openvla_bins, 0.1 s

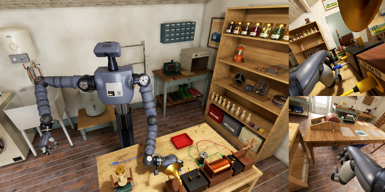R -614 374 991, 38 84 38, -24 49 -84, 14, tips 17 26 106, 18 67 108, 6 44 74, -10 40 66, -21 39 60. L 236 481 963, 69 68 25, -71 70 9, 2, tips 18 -34 106, 18 -57 108, 7 -45 62, -10 -43 56, -22 -42 51. Base. Camera 1798, -4 -86 -50

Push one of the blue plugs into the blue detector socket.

128 128 128 128 128 128 38 128 128 128 128 128 128 128 128 128 128 128 128 128 128 128 129 129 126 128 126 127 0 128 128 128 128 128 128 128 128 128 128 128 128 128 128 128 128 128 128
